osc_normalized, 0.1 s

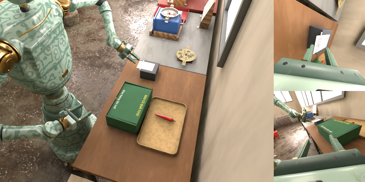R 343 -160 163, 40 90 -18, 92 -40 0, 66. L 461 371 106, 81 0 -58, 58 -1 81, 37. Base. Camera 812 -713 1113, -20 62 -76, 95 31 1

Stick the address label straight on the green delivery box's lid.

[0.000, 0.000, 0.000, 0.000, 0.000, 0.000, -0.19, 0.042, -0.002, -0.034, 0.000, 0.000, 0.007, 0.32, 0.000, 0.000, 0.000]
